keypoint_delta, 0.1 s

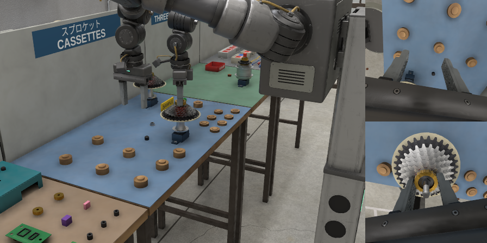R -10 494 1408, 0 100 0, 2 0 100, 38. L -150 431 1206, 0 100 0, -89 0 46, 60. Base. Camera 648, 0 38 93, 100 0 0

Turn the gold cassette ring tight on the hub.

R500500500499500486500500514 L500500500
